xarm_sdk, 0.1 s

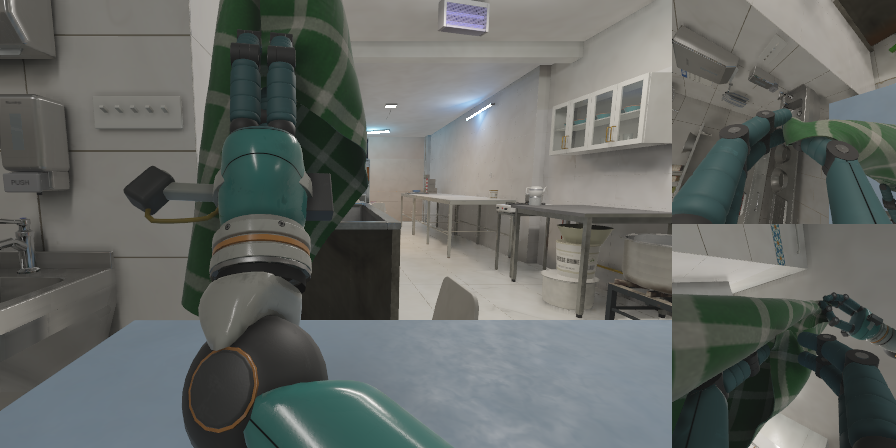R 493 58 1196, 57 8 82, -81 -14 57, 28, tips 0 -23 146, 12 22 147, -12 22 147. L 528 73 1443, 69 64 -36, 10 -56 -82, 0, tips 0 7 146, 12 0 147, -12 -3 146. Base. Head 0 7. Camera 201 0 1108, 99 0 -12, 0 -100 0
right.set_servo_cartesian([492.7, 57.5, 1195.9, 34.9, -1.0, 99.1])
right.set_gripper_position(190)
right.move_thumb(0.0, -23.4, 145.6)
right.move_index(11.5, 21.9, 146.6)
right.move_middle(-11.5, 21.9, 146.5)
left.set_servo_cartesian([527.9, 72.7, 1443.2, -113.5, -26.7, -36.1])
left.set_gripper_position(0)
left.move_thumb(0.0, 6.9, 146.0)
left.move_index(11.5, -0.4, 146.8)
left.move_middle(-11.5, -3.1, 145.7)
base.move(0.0, 0.0, 0.0)
head.move(0.0, 6.8)

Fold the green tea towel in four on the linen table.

right.set_servo_cartesian([488.9, 56.8, 1189.9, 34.9, -1.1, 99.1])
right.set_gripper_position(246)
right.move_thumb(0.0, -26.8, 145.6)
right.move_index(11.5, 25.7, 146.5)
right.move_middle(-11.5, 25.7, 146.5)
left.set_servo_cartesian([527.8, 72.6, 1443.3, -113.5, -26.7, -36.1])
left.move_thumb(0.0, -19.7, 129.7)
left.move_index(11.5, 19.5, 135.2)
left.move_middle(-11.5, 16.6, 136.0)
base.move(-0.2, 0.0, 0.0)
head.move(-0.1, 6.9)
